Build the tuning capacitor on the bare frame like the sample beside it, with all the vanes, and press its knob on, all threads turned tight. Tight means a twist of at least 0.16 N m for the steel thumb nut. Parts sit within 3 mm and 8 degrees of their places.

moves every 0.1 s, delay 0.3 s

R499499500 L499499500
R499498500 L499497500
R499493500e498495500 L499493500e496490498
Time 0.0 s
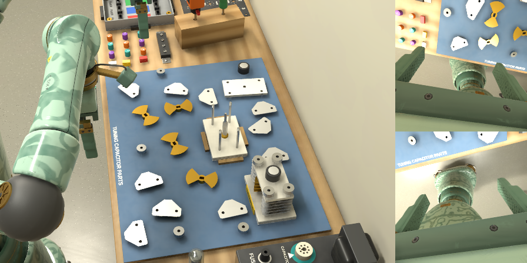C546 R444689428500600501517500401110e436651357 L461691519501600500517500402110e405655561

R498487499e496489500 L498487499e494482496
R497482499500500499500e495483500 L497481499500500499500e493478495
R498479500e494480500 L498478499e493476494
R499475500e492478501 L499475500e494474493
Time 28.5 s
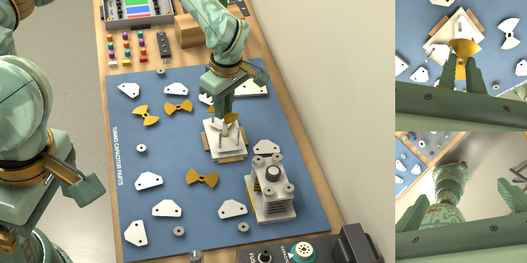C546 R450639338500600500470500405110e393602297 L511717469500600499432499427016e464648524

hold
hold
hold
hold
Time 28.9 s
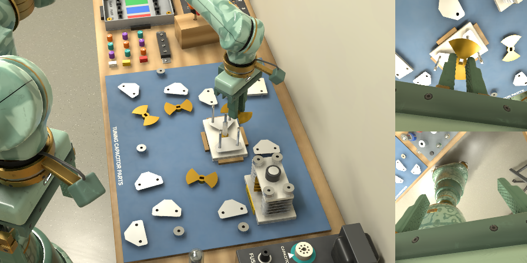C546 R450639339500600500470500405110e393602297 L516717468501600499436500423016e466649520

L497499502
L494500505
L490501508
L487503510500501500500
L489505509
L493506505
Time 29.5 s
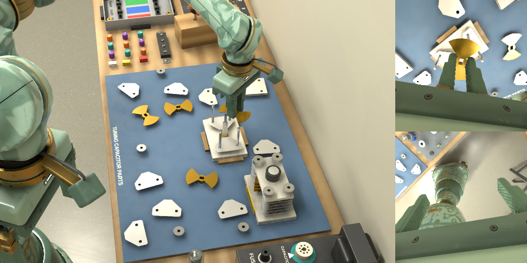C546 R450639338500600500470500405110e393602297 L515717469501600499436500423016e465649521

L497506502
L499506501
L500508500
L499510500
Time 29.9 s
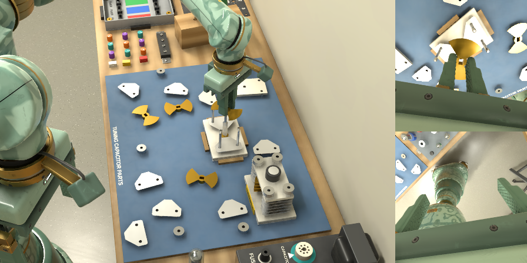C546 R450639339500600500470500405110e393602297 L511719473501600499435500424016e462649525

L499511500
L500510500e502502497
L500509500e502499498
L500507500e501500499
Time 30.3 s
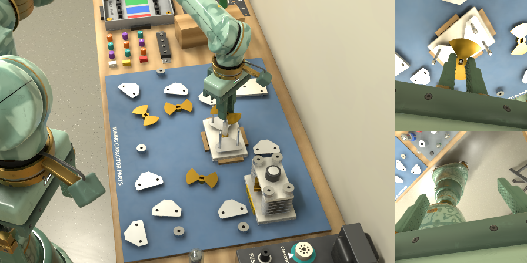C546 R450639339500600500470500405110e393602297 L510723473501600499435500424016e462651525

L500504500e500502499
hold
L499500500
hold
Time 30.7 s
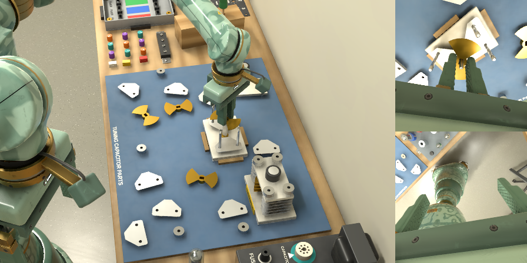C546 R450639338500600500470500405110e393602297 L511728473501600500435500424016e463651524

hold
L500502500
L499505500
L499509500
L500513500
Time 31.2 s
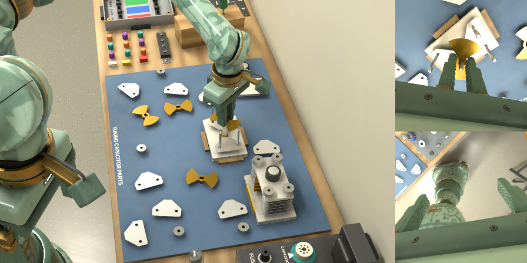C546 R450639339500600500470500405110e393601297 L510728473501600500435500424016e463652524

L500515500
L499515500
L499512500
L499508500
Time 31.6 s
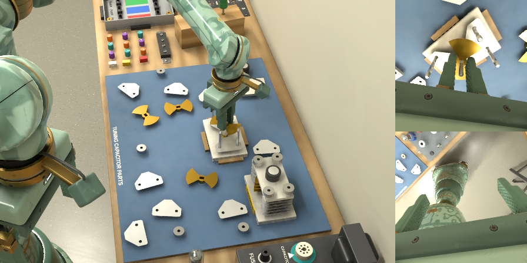C546 R450639339500600500470500405110e393601297 L511732473501600500435500424016e463653523

L500504500
hold
hold
L499500500500500500510
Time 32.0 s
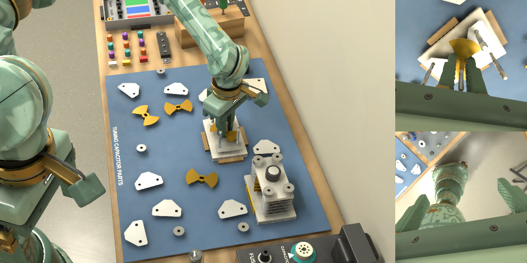C546 R450639339500600500470500405110e393601297 L511737473501600500435500424016e463656522

hold
hold
hold
L500495500
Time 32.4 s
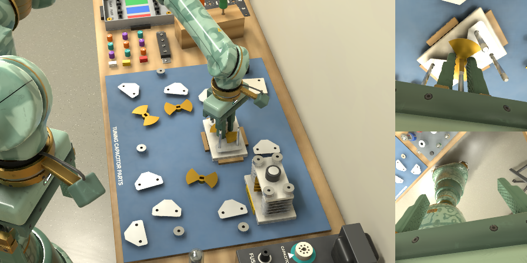C546 R450639339500600500470500405110e393601297 L510738473501600500435500424026e464656522

L500487500
L500475500
L499462500
L496459498500501500500
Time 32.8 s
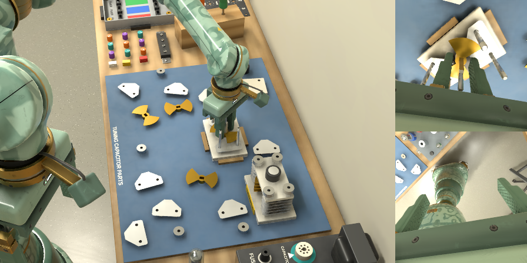C546 R450639339500600500470500405110e393601297 L510737473501600500435500424026e463656522

L489467492500504500500
L478481483500508500500
L465492472501512500500
L455499465501515501540
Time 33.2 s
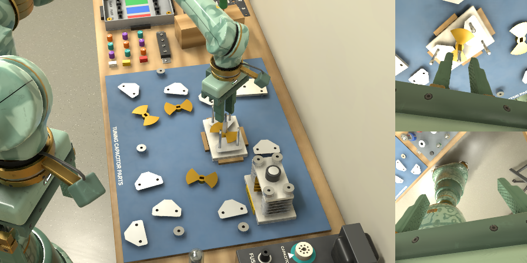C546 R450639339500600500470500405110e393601297 L509721472501600499434500425026e462650525

L451502462500517501540
L450510462500517501528
L450522462500517501500e515514477
L454532465500516501500e515520472
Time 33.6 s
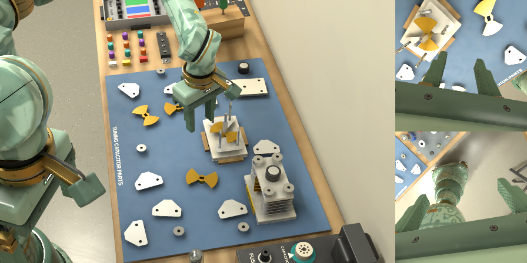C546 R450639339500600500470500405110e393601297 L496718461501600500423501436044e463649525

L461536470499513500500e511525472
L472531478499509500500
L486519490499505501500
L495508497
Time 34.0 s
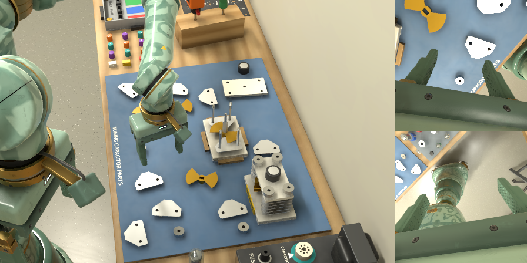C546 R450639338500600500470500405110e393601297 L472729443501600501408501460072e469655515

L498502500500500500500
L499500500
hold
hold
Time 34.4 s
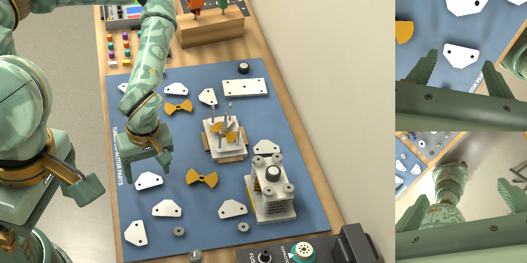C546 R450639339500600500470500405110e393601297 L467737439500600500406500466072e470662509

L501503500
L501506500
L500511500
L500514500
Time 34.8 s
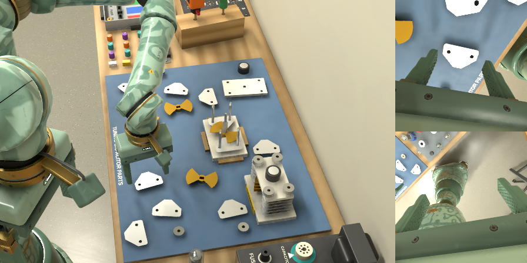C546 R450639338500600500470500405110e393601297 L467737439501600500406501466072e470662508

L500512500
L500508500
L499504500
L499501501500500500460
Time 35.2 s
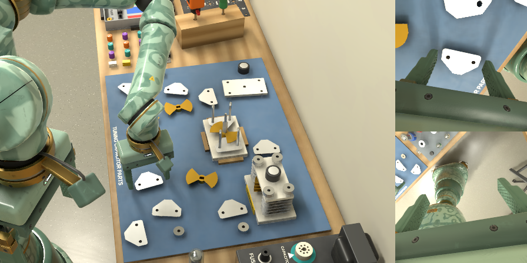C546 R450639338500600500470500405110e393602297 L467742439501600500406501466072e470664508

L500500501500500500460
L500500500500500500460
L500500500500500500490
L500498500500500500490
